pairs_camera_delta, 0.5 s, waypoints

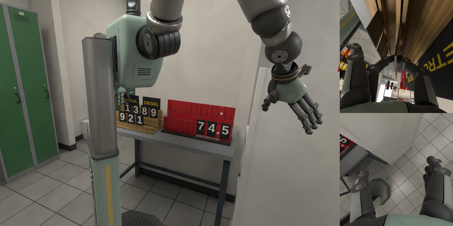R 370 7 555, 43 70 58, 49 35 -79, 126, tips 0 -75 145, 23 74 147, 0 74 147, -23 74 147. L -364 -87 1509, 38 93 -4, 44 -14 89, 0, tips 0 8 144, 23 -84 143, 0 -7 146, -23 -84 142. Base. Camera 529, 4 -96 -28

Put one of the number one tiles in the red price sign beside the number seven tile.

R: position x=+0 y=+0 z=+0 rotation rx=+0.1 ry=+0.0 rz=+0.1 | L: position x=+9 y=-38 z=-39 rotation rx=+0.0 ry=+0.2 rz=-0.6 grip=+1 thumb thumb_x=+0 thumb_y=-21 thumb_z=-12 index index_x=+0 index_y=-5 index_z=-4 middle middle_x=+0 middle_y=+32 middle_z=-22 ring ring_x=+0 ring_y=+6 ring_z=+3 | base forward=+0 left=+0 turn_left=+0.0
